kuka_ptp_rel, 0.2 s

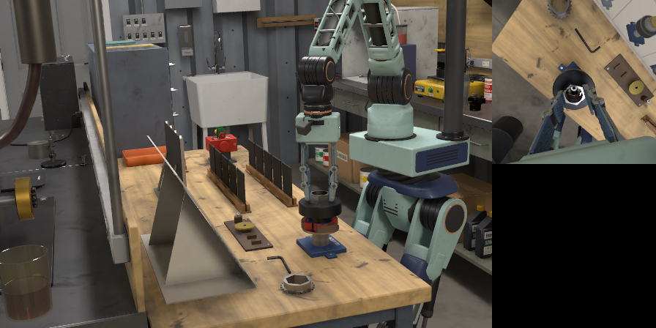R joints -30 26 -2 107 1 47 -20, 444 221 983, 0 0 -100, 73 -69 0, 42. Torso joints 391. Base. Camera 1286 1398 1419, -47 -85 -24, -87 49 -5

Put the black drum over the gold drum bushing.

PTP_REL {A1 -0.08, A2 0.93, A3 -0.09, A4 -0.18, A5 0.00, A6 -0.44, A7 0.45}
GRIP(32.3)
